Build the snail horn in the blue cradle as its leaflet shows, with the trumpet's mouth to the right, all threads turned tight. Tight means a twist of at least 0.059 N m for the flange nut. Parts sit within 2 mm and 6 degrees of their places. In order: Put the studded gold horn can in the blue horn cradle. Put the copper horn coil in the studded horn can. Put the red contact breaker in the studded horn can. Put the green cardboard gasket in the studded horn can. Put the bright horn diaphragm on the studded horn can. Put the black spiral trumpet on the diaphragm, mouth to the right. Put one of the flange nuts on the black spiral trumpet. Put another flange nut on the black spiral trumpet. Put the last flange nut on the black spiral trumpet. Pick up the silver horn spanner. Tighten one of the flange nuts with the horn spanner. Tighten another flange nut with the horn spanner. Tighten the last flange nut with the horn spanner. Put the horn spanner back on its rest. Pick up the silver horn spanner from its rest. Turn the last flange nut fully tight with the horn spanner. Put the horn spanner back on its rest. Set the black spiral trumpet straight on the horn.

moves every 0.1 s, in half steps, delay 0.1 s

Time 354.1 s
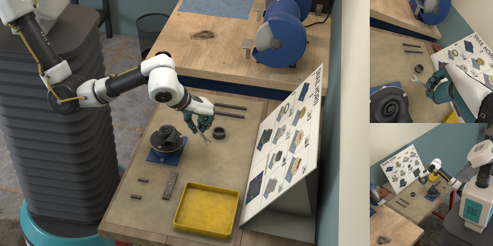C541 R508726504504600497588498547003t515536624i523554626m506555625r490543556l478542551e416704518

R498498525 B502490500
R497496523 B502491500
R499498519 B502492500
R500496517 B501493500
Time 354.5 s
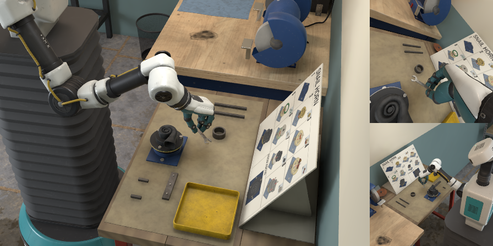C541 R508725505504600497588498547003t515536624i523554626m506555625r490543556l478542551e416705517

R500496517 B501494500
R497496512 B501496500
R498496510 B501497500
R499496508 B500498500
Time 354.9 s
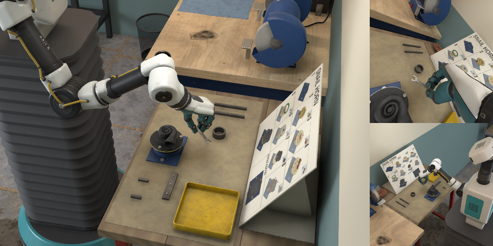C541 R508725504504600497588498548003t515536624i523554626m506555625r490543556l478542551e417706517

hold
hold
hold
hold
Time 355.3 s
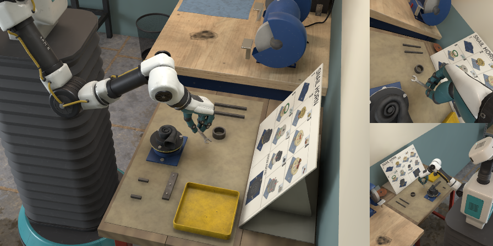C541 R508725505504600497588498548003t515536624i523554626m506555625r490543556l478542551e417706517

R504504506500478500500
R509512510498456499500
R512516513499440497500
R510518513501440498500
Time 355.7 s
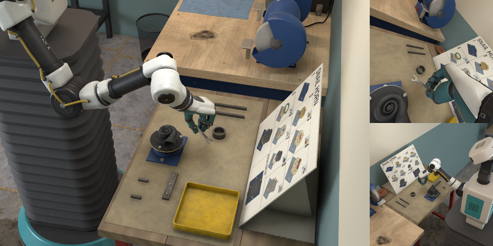C541 R508727505504600498581498558003t515536624i523554626m506555625r490543556l478542551e419704516

R510516513501440498500
R510516513500440500500
R511516515500440500500
R512518513501440498500
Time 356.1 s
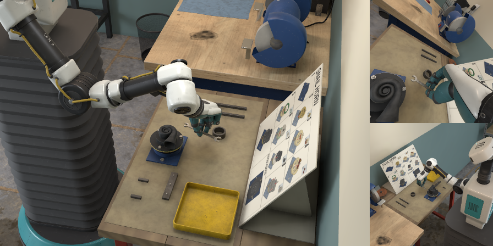C541 R511731508506600500552497585003t515536624i523554626m506555625r490543556l478542551e426699514

R512524513499440497500
R511526511499444497500
R506518511500460500500
R502506505500482500500
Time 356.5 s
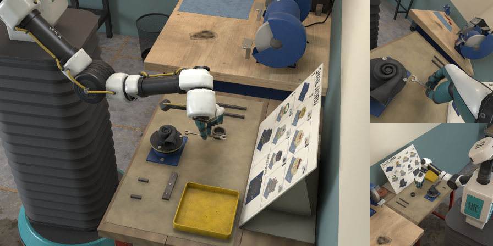C541 R513736510506600502516497599003t515536624i523554626m506555625r490543556l478542551e438689515

R499498504
hold
hold
hold
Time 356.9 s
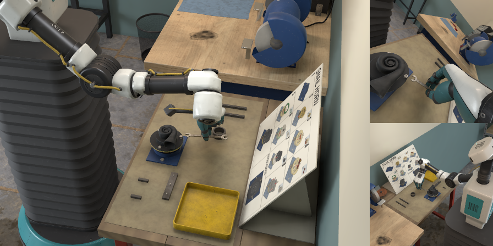C541 R514737510506600503508497600003t515536624i523554626m506555625r490543556l478542551e441686516

R496496500
R491498501498502499500
R487498499
R489500500498502499500
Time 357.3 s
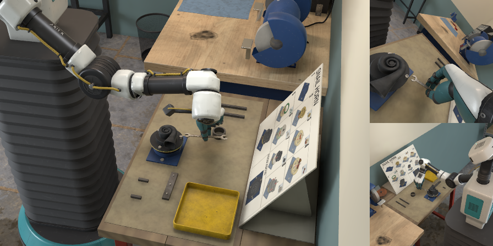C541 R513737510506600502509497600003t515536624i523554626m506555625r490543556l478542551e440687516

R494498500
hold
R497496503
hold
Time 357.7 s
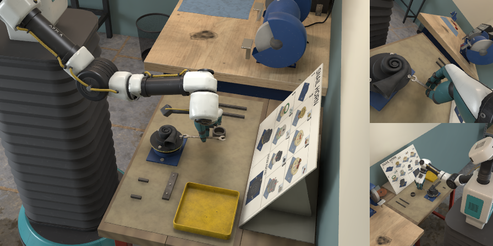C541 R512738510506600502510498600003t515536624i523554626m506555625r490543556l478542551e438689515

hold
hold
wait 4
R492496503
R486496503500498500500
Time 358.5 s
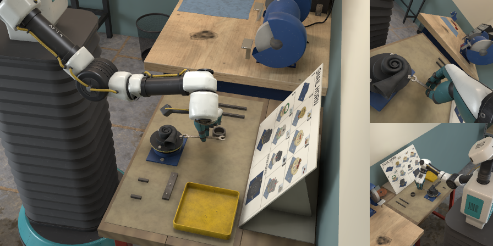C541 R512737510506600502510498600003t515536624i523554626m506555625r490543556l478542551e438689515

R480496501
R482494497500504500500
R485496483500534500500
R487498467500568500500
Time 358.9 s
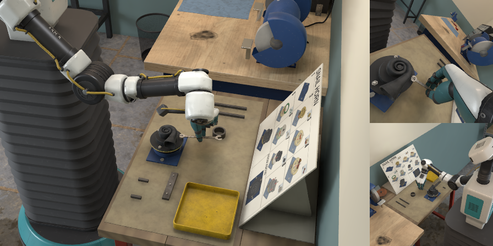C541 R509737509506600502511498599003t515536624i523554626m506555625r490543556l478542551e435692515

R482498458500592500500
R475496460500598500500
R470496466500598500500
R468496472501590498500
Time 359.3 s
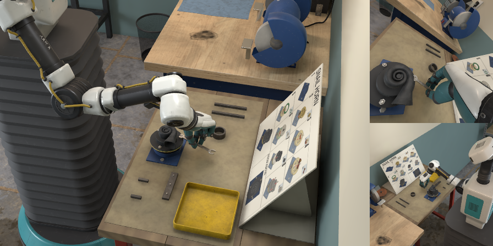C541 R506737501505600498563498577003t515536624i523554626m506554625r490543556l478542551e420701511

R486498477501558498500
R508496486500516500500
R535498505497458501500
R548498530498416499500
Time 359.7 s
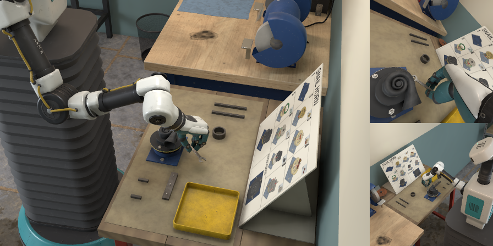C541 R504737497505600497583498555003t515536624i523554626m506554625r490543556l478542551e410706511

R546496553500390500500
R533494563500384500500
R515494564500392500500
R500494558501406498500
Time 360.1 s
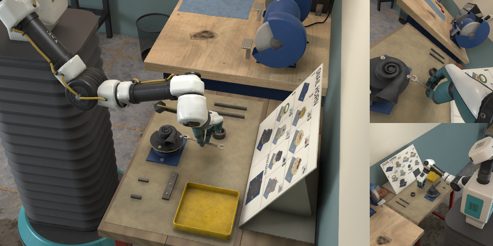C541 R512738506506600500529498596003t515536624i523554626m506554625r490543556l478542551e431695513

R492494542501434498500
R492494520500466500500t500509498i499494498
hold
hold
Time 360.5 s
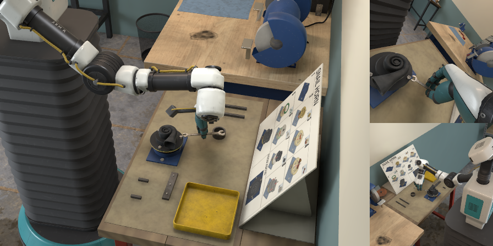C541 R512737513506600503491498600003t515535624i523553626m506554625r490543556l478542551e442685518

hold
R497498501498508499500t501511497i499495498
R496498499496514500500
R493498497
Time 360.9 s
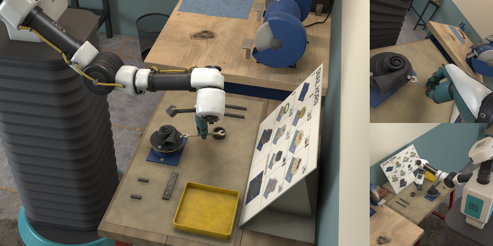C541 R511738513505600502495499600003t514536625i524553626m506554625r490543556l478542551e441687518

R491496496498506499500
R486496498
R483496495500508500500
R486496481500536500500
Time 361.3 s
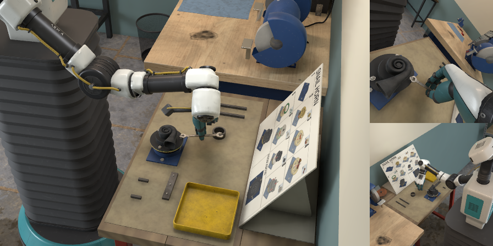C541 R510737512506600501499499600003t514536625i524553626m506554625r490543556l478542551e438690517

R490498466500570500500
R489498457500592500500
R483496456500598500500
R473496459500600500500
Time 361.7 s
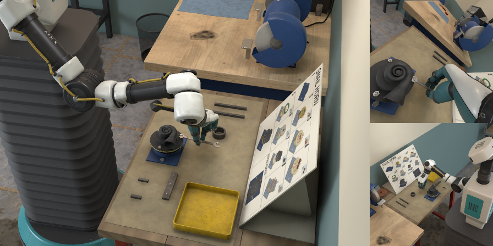C541 R508738505505600498541500591003t514536625i524553626m506554625r490543556l478542551e429697513

R472496467501594498500t502510497
R486496475501562498500
R512496487501516498500
R534496512498456499500
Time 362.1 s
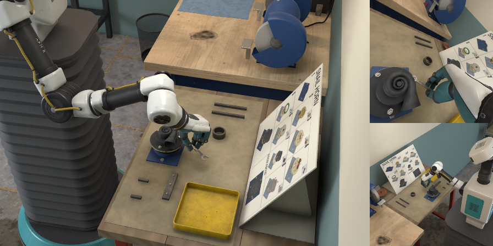C541 R504737499504600496580499560003t515536625i524554626m506554625r490543556l478542551e413706511

R543498537497412501500
R538496561500384500500
R525496571500380500500
R505494569501390498500
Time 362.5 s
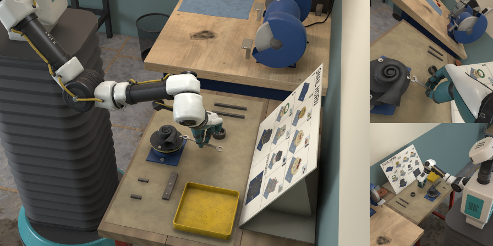C541 R512738506505600499536499593003t515536625i524554626m506554625r490543556l478542551e429697513

R490494556500408500500
R486494535500440500500
hold
hold
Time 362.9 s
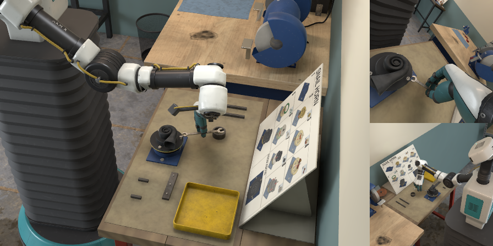C541 R511737515505600502484499599003t515536625i524554626m506554625r490543556l478542551e443685520

hold
hold
R497496501498500499500
R498494499499500497500
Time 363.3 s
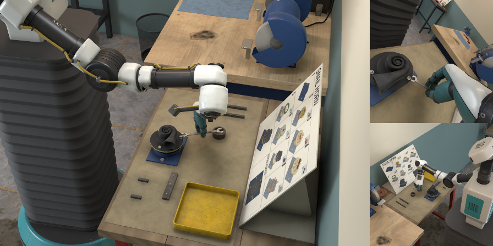C541 R511737515505600502483499599003t515536625i524554626m506554625r490543556l478542551e444684520

R494496498
R491496496
R484498496
R483496493500504500500t502511496i499495498
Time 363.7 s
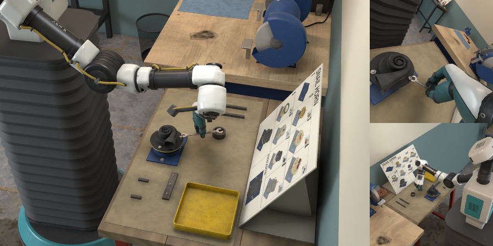C541 R510737514506600502483500599003t515536625i524554626m506554625r490543556l478542551e443685519

R490496481500534500500
R498496467500566500500
R496498457500588500500
R489496457500594500500
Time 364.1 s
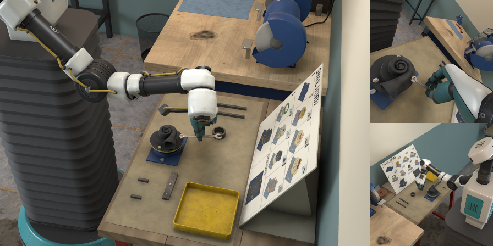C541 R509737509506600500509500600003t515536624i524554626m506555625r490543556l478542551e437691516

R482496458500596500500
R478496463500596500500
R471498469501594498500
R470498473499588497500
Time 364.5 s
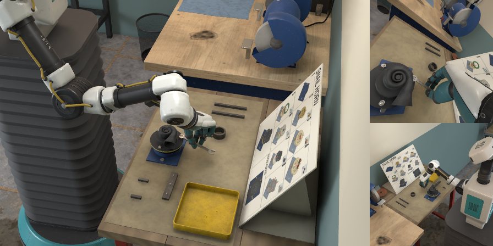C541 R506737501504600496565500576003t515536624i524554626m506554625r490543556l478542551e421702511

R486498477499556497500
R510496485500514500500
R536496508499454502500
R549498535499408502500
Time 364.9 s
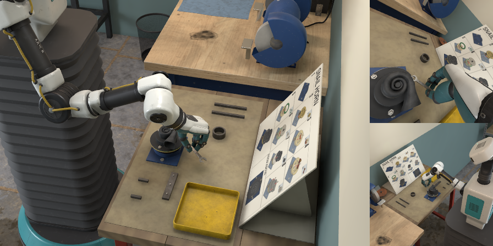C541 R505737497504600495584500554003t515536624i524554626m506555625r490543556l478542551e411707512

R545496559498378499500
R532494571501374498500
R510492567501390498500
R495492554501412498500
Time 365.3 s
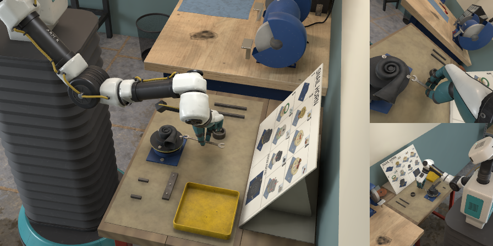C541 R513738507506600498524500597003t515536624i524554626m506555625r490543556l478542551e432694514

R489494532500446500500
hold
hold
hold
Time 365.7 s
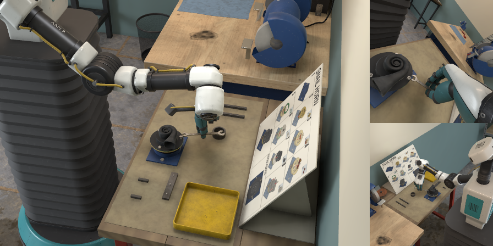C541 R511737513506600501493500600003t515536624i524554626m506555625r490543556l478542551e441687518

hold
hold
R499496502501498498500
R497498501501496498500
R494498500
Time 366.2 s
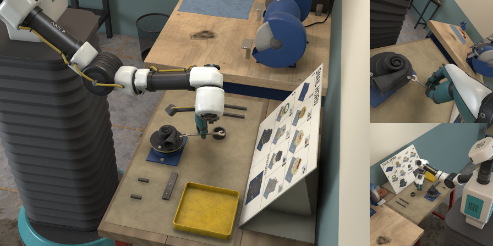C541 R512737513507600501492499600003t515536624i524554626m506555625r490543556l478542551e442686518

R489498500500498500500
R484498498
R483496493500504500500
R487498480500536500500
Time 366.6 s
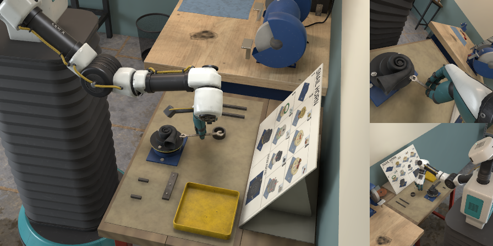C541 R510737512507600502491499600003t515536624i524554626m506555625r490543556l478542551e441687518

R493496465500572500500
R488498454500596500500
R482496454500604500500
R473496459501606498500
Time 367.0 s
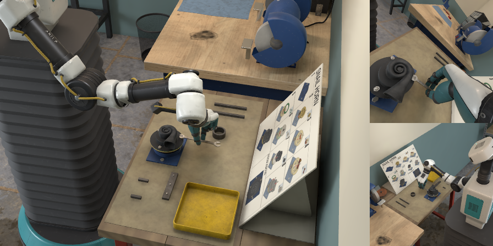C541 R508737505507600498535500593003t515536624i524554626m506554625r490543556l478542551e430696513

R472496467501598498500
R486496475501562498500
R510496487500518500500
R533496509500458500500
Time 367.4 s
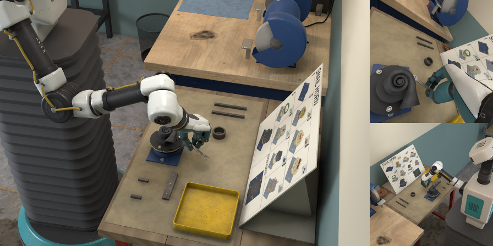C541 R504737499505600496577499563003t515536624i524554626m506554625r490543556l478542551e413705511

R544498535498416499500
R540496557498390499500
R526496569500384500500
R507494568500390500500
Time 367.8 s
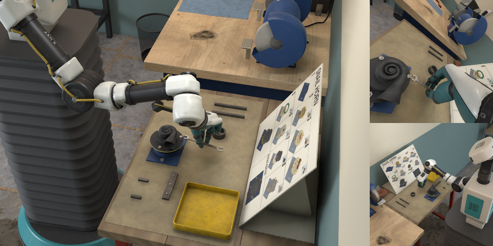C541 R512738507507600499526499597003t515536624i524554626m506555625r490543556l478542551e434693514

R492492557500406500500
R486494540500434500500
R490494520500466500500
hold
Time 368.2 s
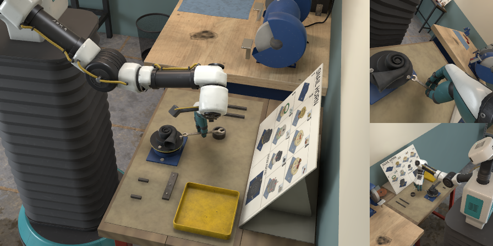C541 R512737515507600503480499598003t515536624i524554626m506555625r490543556l478542551e444684519

hold
hold
R497498501499500502500
hold
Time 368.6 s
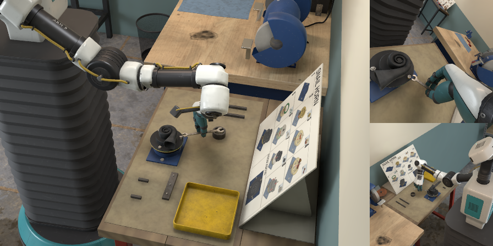C541 R511737515506600503479499598003t515536624i524554626m506555625r490543556l478542551e445683520

R494498500
R491496496
R485496494
R484496491500506500500
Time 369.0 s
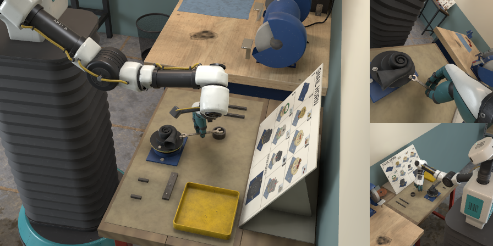C541 R510737514506600503478499598003t515536624i524554626m506554625r490543556l478542551e445683520

R489498480499534502500
R495498465499568502500
R496498457500590500500
R490496455501596498500
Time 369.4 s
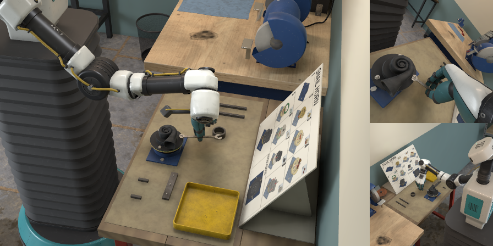C541 R509738509505600500505499600003t515536624i524554626m506554625r490543556l478542551e439689516

R482496458501598498500
R476496462501596498500
R470498468500596500500
R468496472500590500500
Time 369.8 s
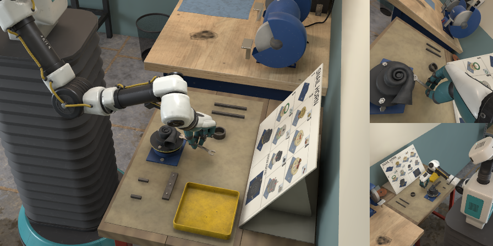C541 R505738500505600497569499572003t515536624i524554626m506554625r490543556l478542551e416704510

R486496477500558500500
R508496486501514498500
R535496505498458499500
R546498529497414501500
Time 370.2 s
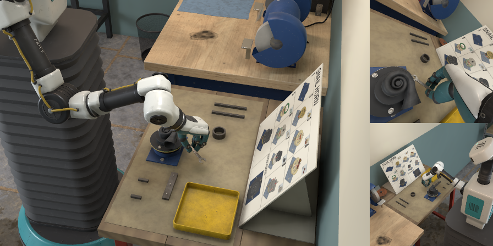C541 R504737497504600496583499555003t515536624i524554626m506554625r490543556l478542551e411706511

R547496554500390500500
R534496565500384500500
R517494565501392498500
R500492558500404500500
